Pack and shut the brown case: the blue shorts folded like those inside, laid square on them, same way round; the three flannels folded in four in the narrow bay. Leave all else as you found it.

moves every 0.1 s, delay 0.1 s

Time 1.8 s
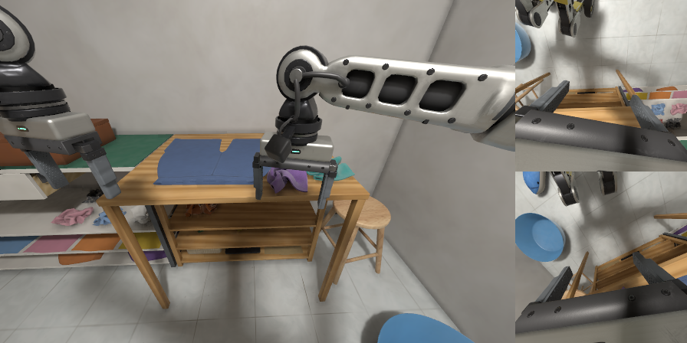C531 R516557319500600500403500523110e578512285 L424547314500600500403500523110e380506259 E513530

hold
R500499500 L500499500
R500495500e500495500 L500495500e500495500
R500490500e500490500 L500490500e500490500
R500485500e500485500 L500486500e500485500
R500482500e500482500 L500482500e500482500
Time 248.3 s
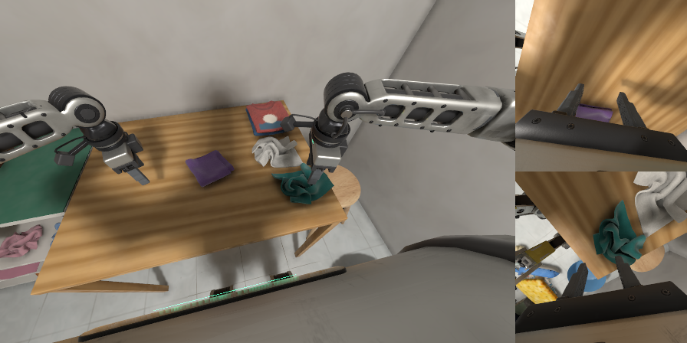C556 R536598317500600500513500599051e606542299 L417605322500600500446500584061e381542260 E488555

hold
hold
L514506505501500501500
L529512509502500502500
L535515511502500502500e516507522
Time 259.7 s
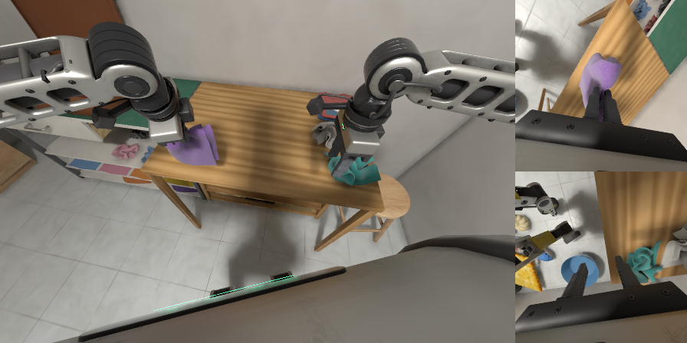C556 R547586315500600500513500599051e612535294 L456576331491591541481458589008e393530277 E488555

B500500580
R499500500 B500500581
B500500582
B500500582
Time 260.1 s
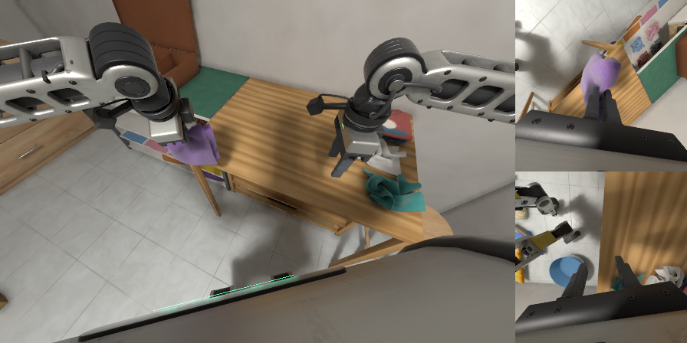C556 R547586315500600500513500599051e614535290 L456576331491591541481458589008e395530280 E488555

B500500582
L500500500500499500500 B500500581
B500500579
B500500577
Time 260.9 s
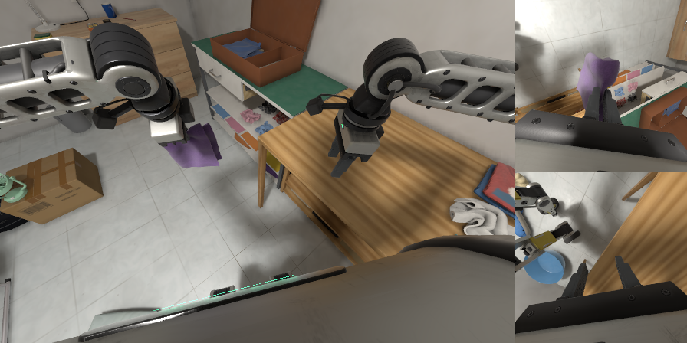C556 R547586315500600500513500599051e612535294 L456576331490591541480458589008e393530277 E488555

R501500500 B500500558
B500500553
B500500548
B500500542
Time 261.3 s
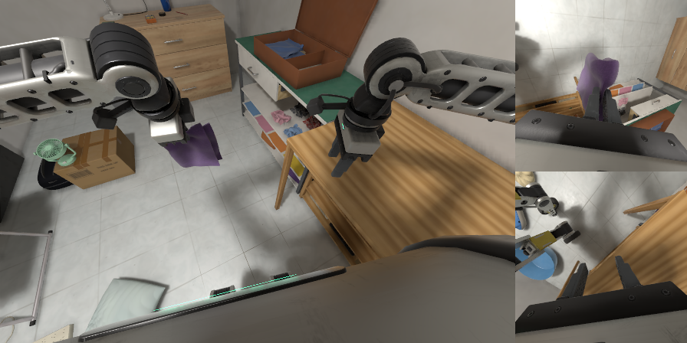C556 R547586315500600500513500599051e614535290 L456576331490591541480458589008e395530280 E488555

B500500536
B500500529
L501499500 B500500523
B500500516
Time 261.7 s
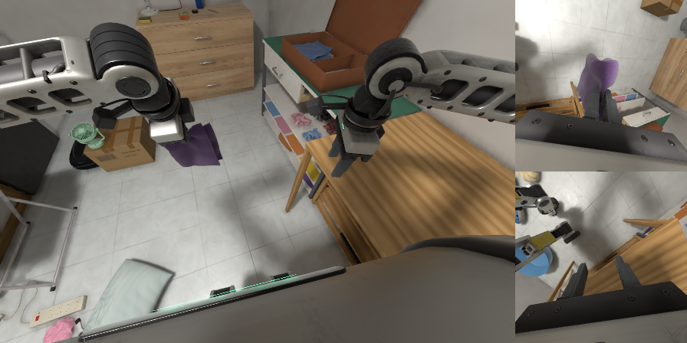C556 R547586315500600500513500599051e614535290 L456576331490591541480458589008e395530280 E488555

R501500499 L501500501 B500500509
B501500503
B505500500
L500500500 B511500499
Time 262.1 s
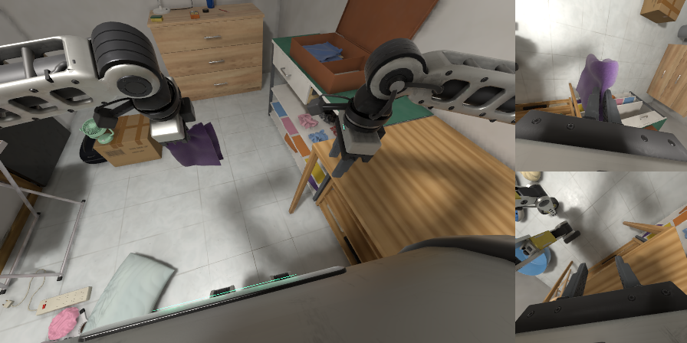C556 R547586315500600500513500599051e615535290 L456576331490591541480458589008e395530280 E488555

B518500500
B525500500
B531500500
B537500500
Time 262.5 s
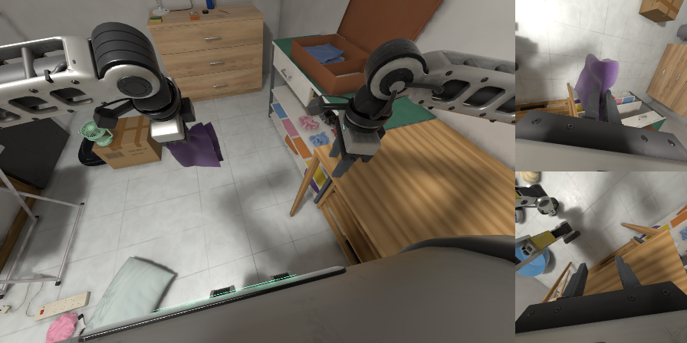C555 R547586315500600500513500599051e614535292 L456576331490591541480458589008e395530282 E488555

B542500500
B547500500
B552500500
B557500500
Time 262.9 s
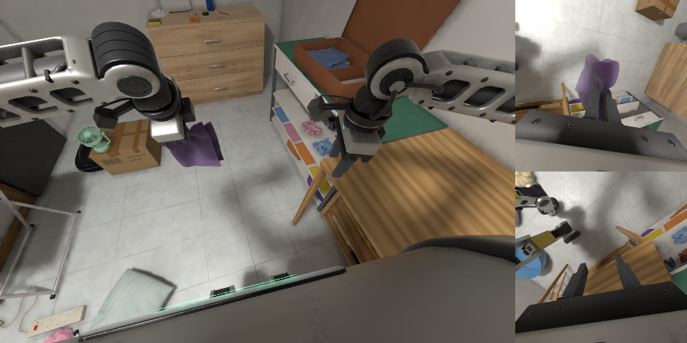C556 R547586315500600500513500599051e614535293 L456576331490591541480458589008e394530283 E488555

B560500500
B563500500
B566500500
B568500500
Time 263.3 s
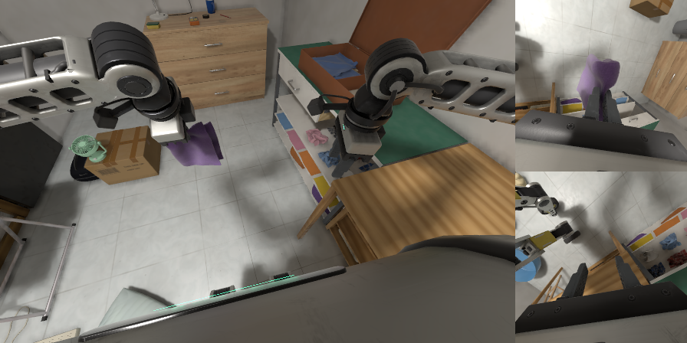C556 R547586315500600500513500599051e614535294 L456576331490591541480458589008e394530284 E488555

B570501500
B571501500
B571500500
B570500501
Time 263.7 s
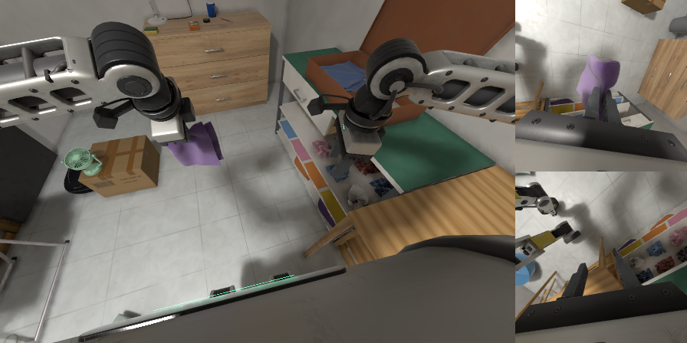C556 R547586315500600500513500599051e615535290 L456576331490591541480458589008e395530280 E488555

B569500500
B567500500
B565500500
B563500500
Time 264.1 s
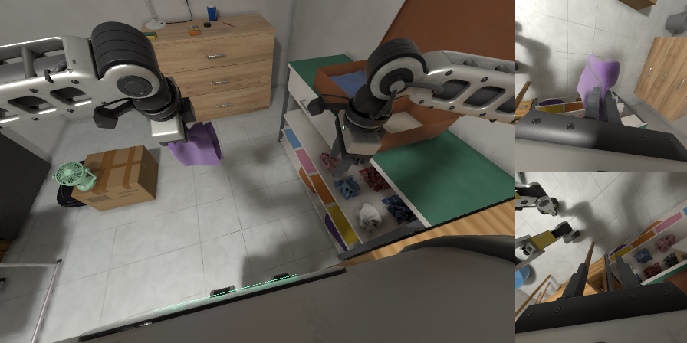C556 R547586315500600500513500599051e615535290 L456576331490591541480458589008e395530280 E488555

B560500500
B556500500
B551500500
B546500500
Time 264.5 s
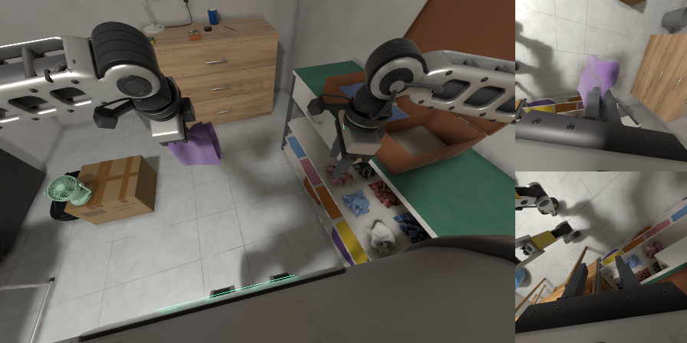C556 R547586315500600500513500599051e615535290 L456576331490591541480458589008e395530280 E488555

B541500500
B535500500
B529500500
B524500500
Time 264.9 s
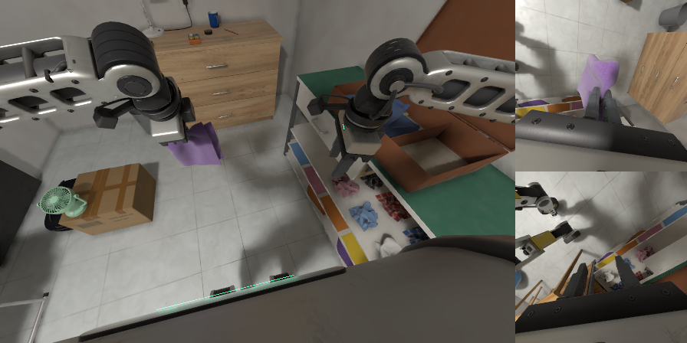C556 R547586315500600500513500599051e614535292 L456576331490591541480458589008e395530282 E488555

B517500500
B510500500
B504500500
B502500497
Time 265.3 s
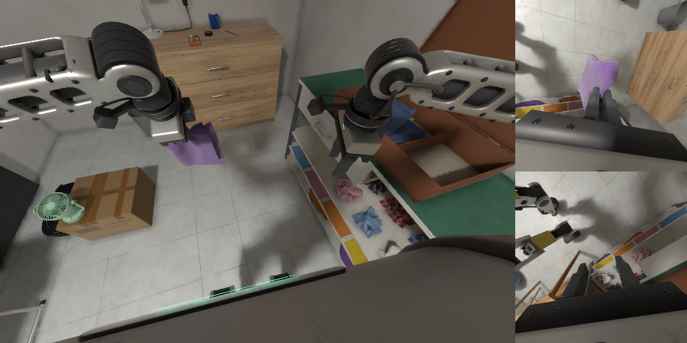C556 R547586315500600500513500599051e615535290 L456576331490591541480458589008e395530280 E488555

B504500490
B508500483
B511499476
B513499469
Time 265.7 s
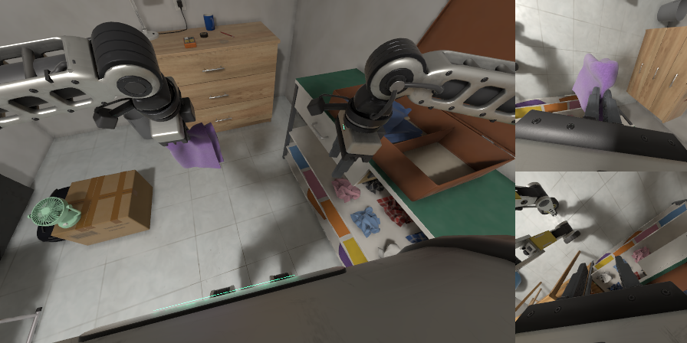C556 R547586315500600500513500599051e615535290 L456576331490591541480458589008e395530280 E488555

R501500500 L501500500 B516500462
B519500456
B521499451
L501500501500501500500 B523499446
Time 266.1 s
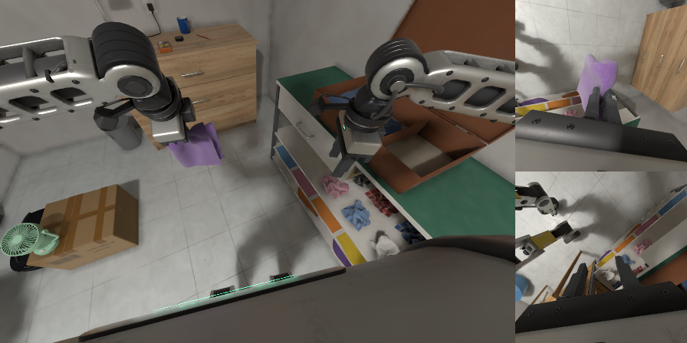C556 R547586315500600500513500599051e615535290 L456576331490591541480458588008e395530280 E488555

R501500500500501500500 B525498440
B527498435
B529498431
L500500500500501500500 B530498428
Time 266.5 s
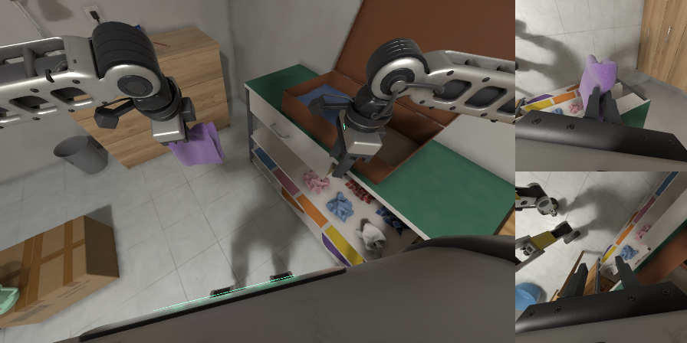C556 R547586315500600500514500599051e615535290 L456576331491591541480458589008e395530280 E488555

L500500500 B531498425
B533498422
B534498420
B534497419
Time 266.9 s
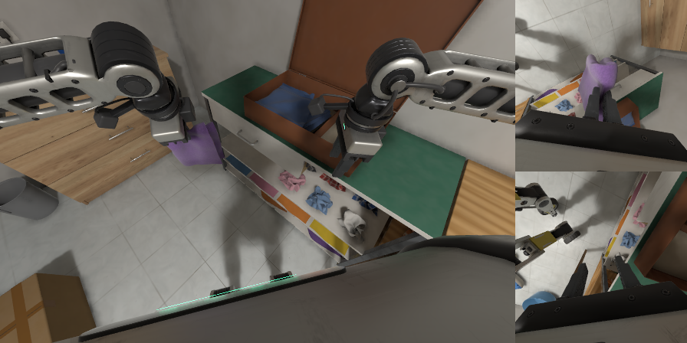C556 R547586315500600500514500599051e616535288 L456576331491591541480458589008e397530285 E488555

B534497419
R501500499 B534497418
B534498418
B534498420
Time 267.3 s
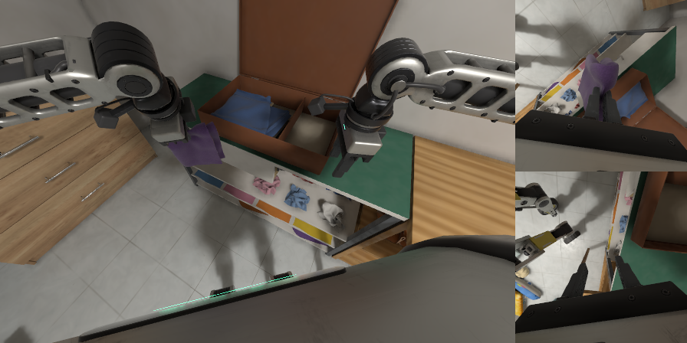C556 R547586315500600500514500599051e615535290 L456576331491591541480458589008e395530280 E488555

B533498422
B532497424
B530497426
B529498430
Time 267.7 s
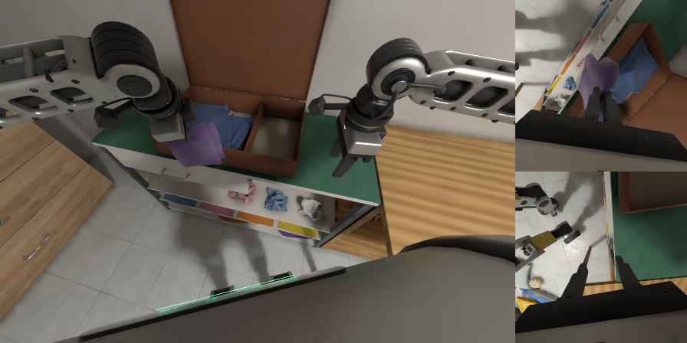C556 R547586315500600500514500599051e615535290 L456576331491591541480458589008e395530280 E488555

R500500500 B528499434
B526499439
B524499444
B521499449
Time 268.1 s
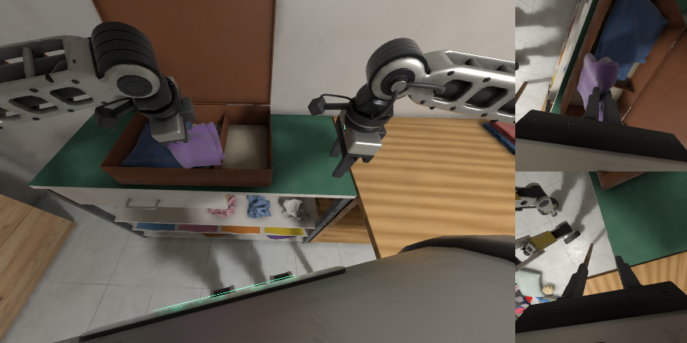C556 R547586315500600500514500599051e616535288 L456576331491591541480458589008e396530284 E488555

B519499454
B516499460
B514500467
R499500500 B511500474
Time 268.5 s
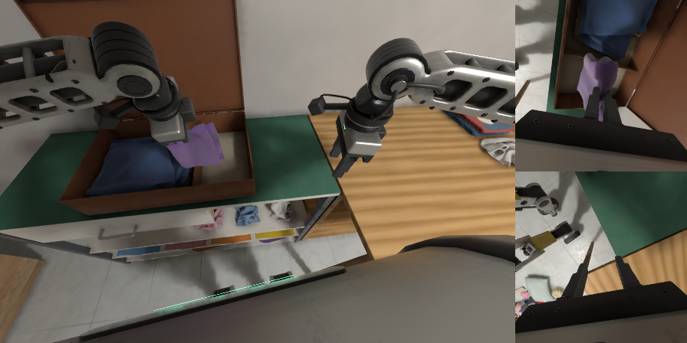C556 R547586315500600500514500599051e616535289 L456576331491591541480458589008e396530282 E488555

L499500499 B508500481
B505500487
R500500500500499500500
hold
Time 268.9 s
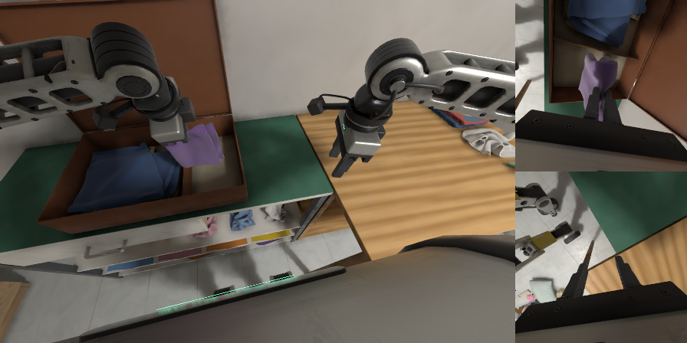C556 R547586315500600500514500599051e615535290 L456576331491591541480458589008e395530280 E488555

hold
hold
R500500500
L499500500
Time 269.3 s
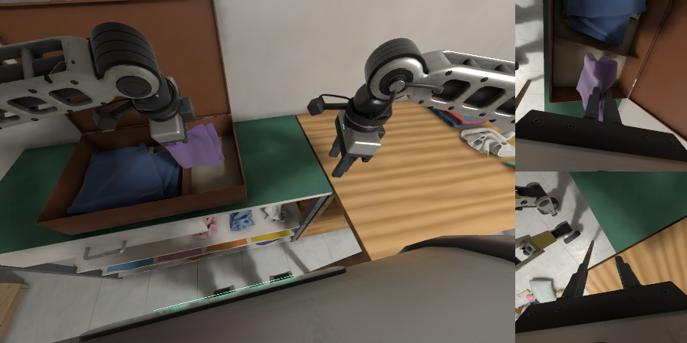C556 R547586315500600500513500599051e615535290 L456576331491591541480458589008e395530280 E488555

hold
hold
hold
hold
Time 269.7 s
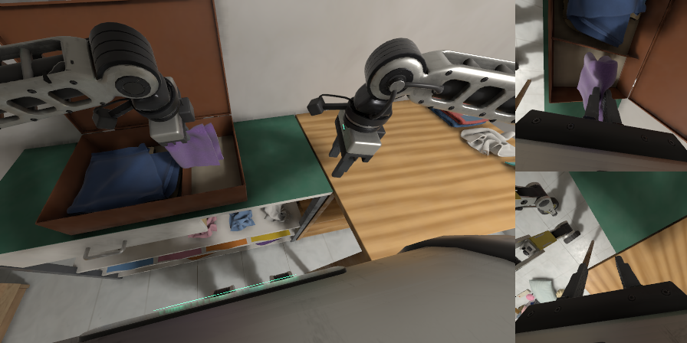C556 R547586315500600500513500599051e615535290 L456576331491591541480458589008e395530280 E488555

hold
E510497
E532491
E556484
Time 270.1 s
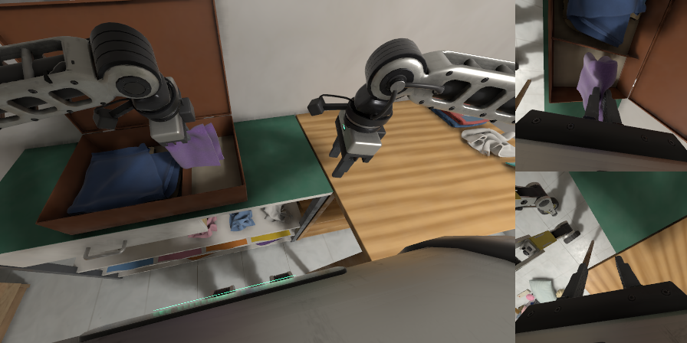C555 R548586314500600500514500599051e615535289 L457576331491591541481458589008e395530281 E489555

E566481
E553484
hold
hold
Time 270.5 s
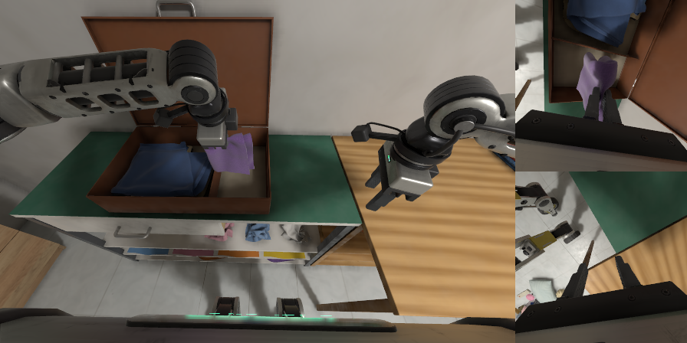C552 R564587301500600500535500594051e624536262 L479577337500591542500458591008e408531301 E501551

hold
hold
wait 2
L500501502
L503505511503501500500
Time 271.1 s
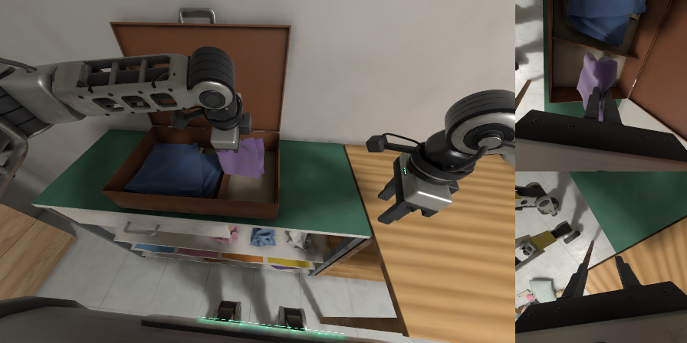C551 R569587296500600500541500591051e626537253 L486577338503591542507458591008e413532307 E505550

L506509521507501500500
L507510525508501500500
L507510526508501499500
L507510525508501499500
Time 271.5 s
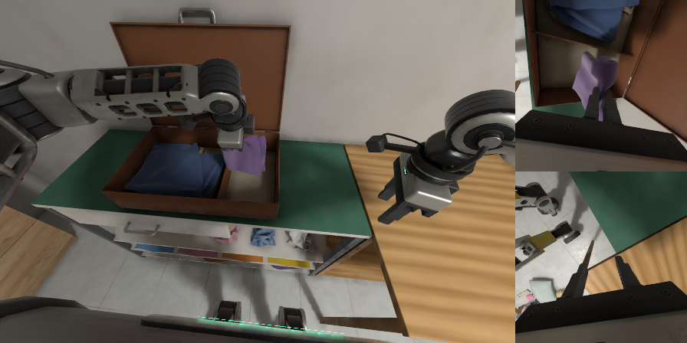C551 R569587296500600500541500591051e626537253 L488580346504587548507451587008e415534308 E505550

L507510525509500499500
L507510526509500499500
L507510525509501499500
L507509525509501499500
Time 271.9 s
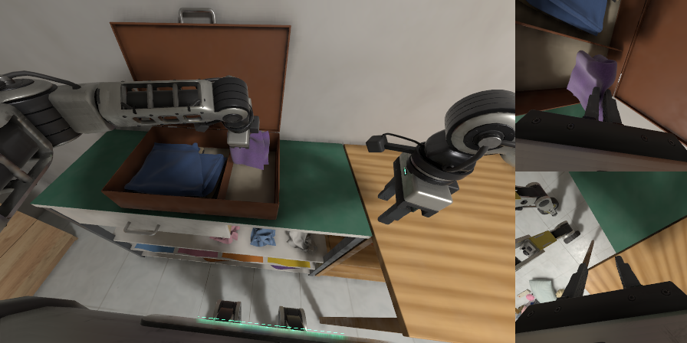C551 R569587296500600500541500591051e626537253 L492585357505581558507441581008e418537309 E505550

L507511525508500500500
L504515522506500500500e509507502
L502518518505500499500e507508501
L501520516504500499500
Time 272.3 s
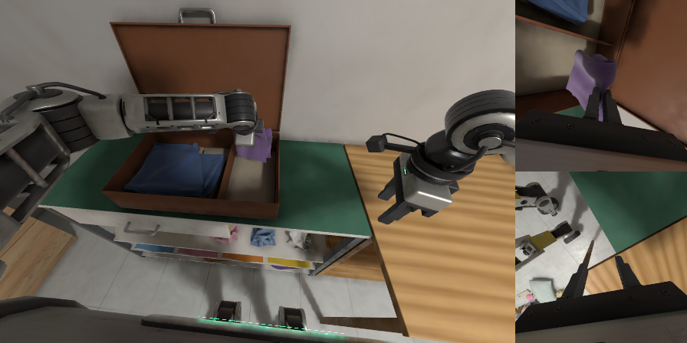C551 R569587296500600500541500591051e626537253 L494590367506575566507434575008e423541310 E505550

L502521516504501499500
L502521516504501500500
L501520516504500500500
L501520517504500499500
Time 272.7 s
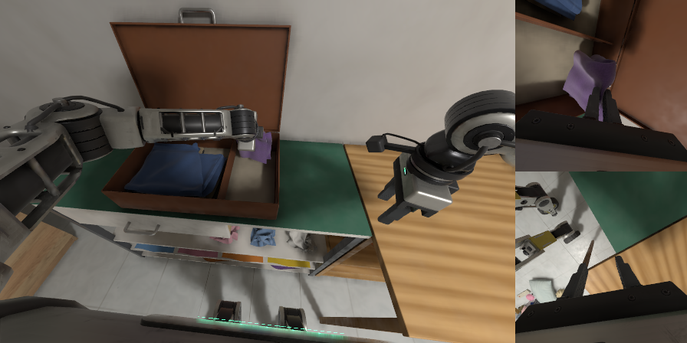C551 R569587296500600500541500591051e626537253 L495599375507571570507430571008e426546310 E505550

L501521515504500499500
L501524507503500500500
L500524499
L500515497
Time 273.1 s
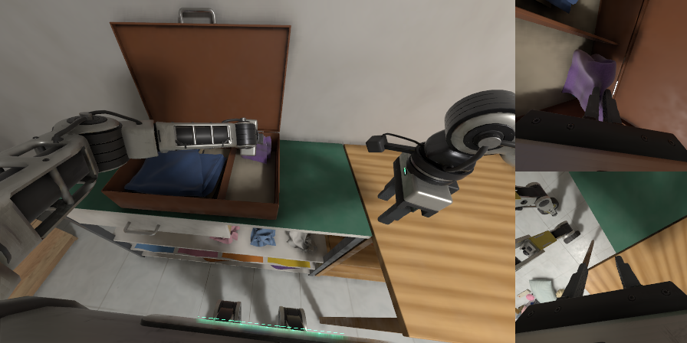C551 R569587296500600500541500591051e626537253 L495610381507568573507426567008e430552310 E505550

hold
hold
hold
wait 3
L499499494501499500500
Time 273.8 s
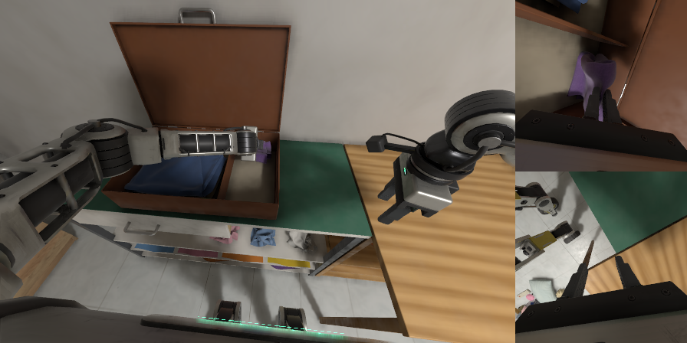C551 R569587296500600500541500591051e626537253 L495614381507567574507426567008e430555309 E505550

L499498489e494498499
L499498487e493497499
L498498487
L498499487
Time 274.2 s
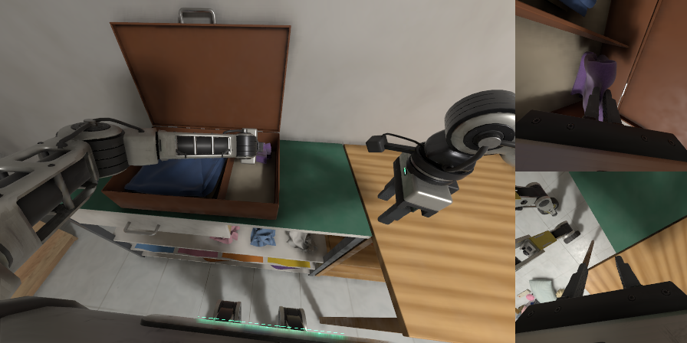C551 R569587296500600500541500591051e626537253 L495613377506567574506426567008e429554309 E505550

L499499487
L499501487500500500500
L498503486499500500500
L499504485498500500500
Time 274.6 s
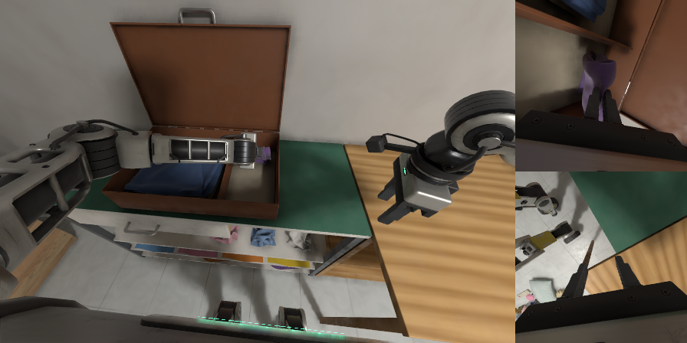C551 R569587296500600500541500591051e626537253 L495613371506567574506426567008e426554308 E505550

L499503485498500500500
L499503486498500500500
L499503487498500500500
L499502492
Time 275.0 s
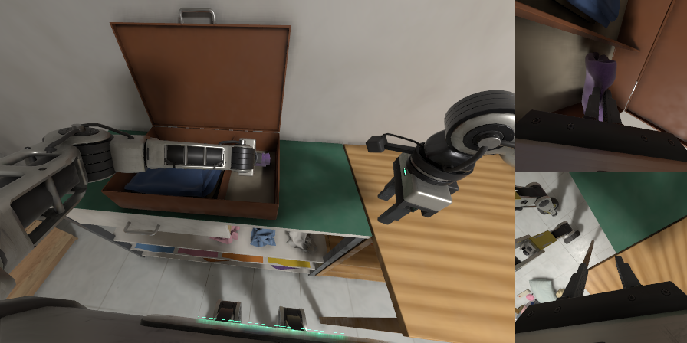C551 R569587296500600500541500591051e626537253 L494615364506570571506428569008e424555307 E505550

L500501497
hold
hold
L500506497498500500500
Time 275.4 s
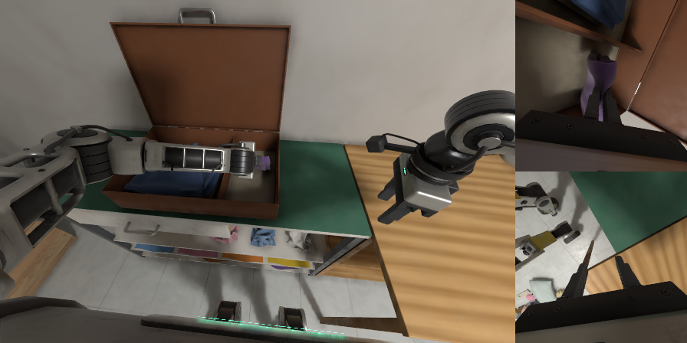C551 R569587296500600500541500591051e626537253 L494615362506571571506429570008e423556307 E505550

L499513493495500500500
L499516491494500501500e502502500
L500516492494500501500e503501501
L500515493493500500500
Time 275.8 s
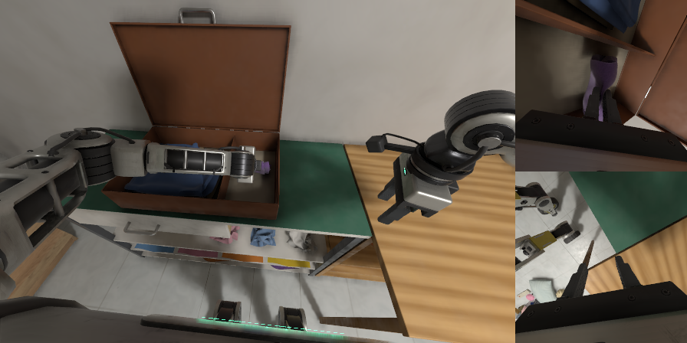C551 R569587296500600500541500591051e626537253 L493620359506575566507433574008e424557306 E505550

L499515492491500501500
L499514492490500501500
L499513493490500501500
L500511495492500500500
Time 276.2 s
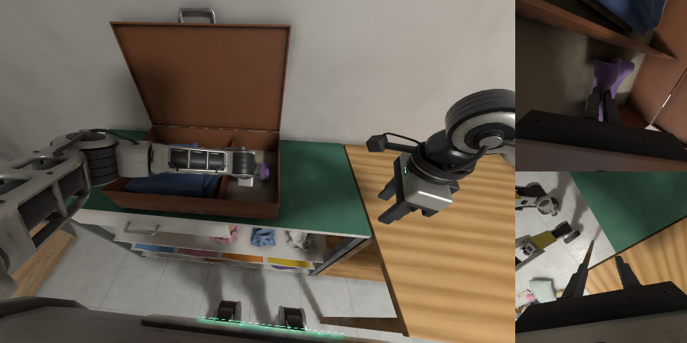C551 R569587296500600500541500591051e626537253 L493627356505583555507444583008e425558307 E505550

L500509497494500500500
L500509497495500500500
L500509497495500500500
hold
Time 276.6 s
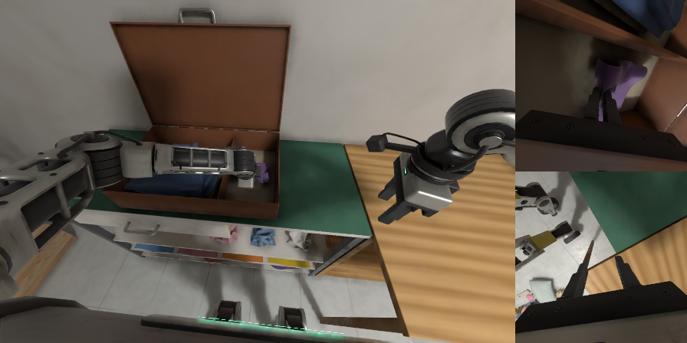C551 R569587296500600500541500591051e626537253 L493631354505588548507452587008e426559307 E505550

hold
L499501500
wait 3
L500501505
L500501510
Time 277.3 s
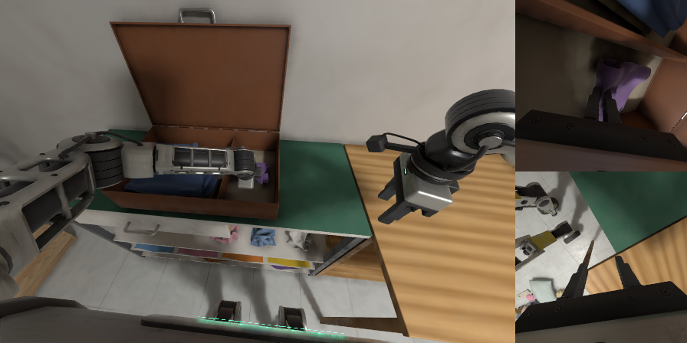C551 R569587296500600500541500591051e626537253 L493632354505588547507453588008e426559306 E505550

L501500512
L502500512
L502500512
L501500511
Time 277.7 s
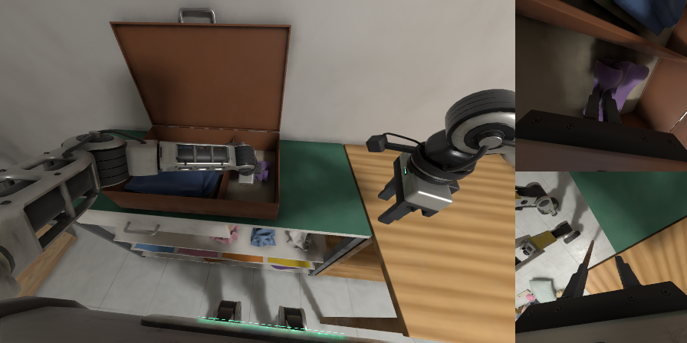C551 R569587296500600500541500591051e626537253 L493632359504588547507453588008e428559307 E505550

L501500511
L501500512
L501500512
L501500511
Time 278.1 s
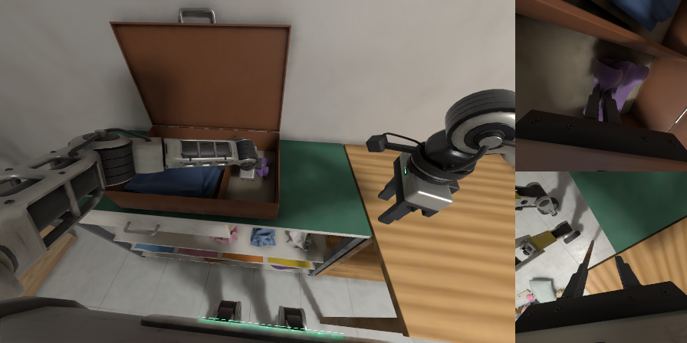C551 R569587296500600500541500591051e626537253 L494632364505588547507453588008e431559308 E505550

L501500507
hold
hold
hold
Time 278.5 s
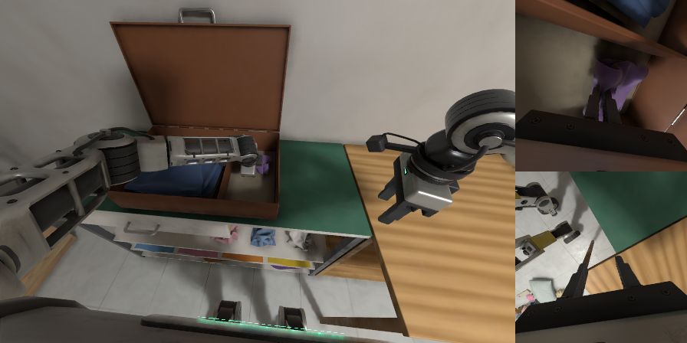C551 R569587296500600500541500591051e626537253 L494632367505588547507453588008e433558308 E505550

L500501504
L500501509
L501500511
L501500510
